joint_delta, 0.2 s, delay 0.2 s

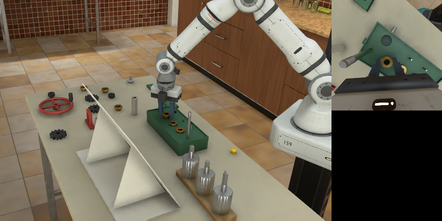R joints 62 41 99 -11 43 -70, 290 -501 75, -13 -3 -99, -29 96 1, 34. Torso joints 510. Base. Camera 1324 315 776, -69 -55 -47, -64 77 4

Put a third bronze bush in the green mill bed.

R500502499499498501466
